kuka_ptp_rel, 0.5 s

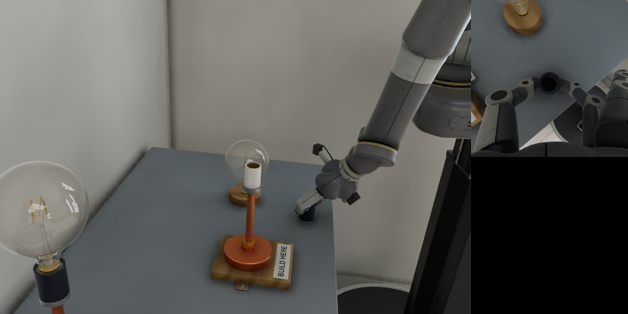R joints -66 60 -19 140 68 -23 139, 365 70 43, 39 -43 -82, -74 -67 0, 35, tips 0 -30 176, 30 120 161, 0 28 178, -30 119 162. Torso joints 872. Base. Camera 542 1070 656, 2 -90 -44, -100 -4 4

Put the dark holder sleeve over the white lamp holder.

PTP_REL {A1 -3.76, A2 -5.00, A3 -5.64, A4 1.91, A5 3.46, A6 5.19, A7 -8.58}
GRIP(20.0)
SET_thumb({thumb_x 0.0, thumb_y 1.2, thumb_z 0.4})
SET_index({index_x 0.0, index_y -11.4, index_z 7.5})
SET_middle({middle_x 0.0, middle_y -1.1, middle_z 0.2})
SET_ring({ring_x 0.0, ring_y -12.4, ring_z 8.3})
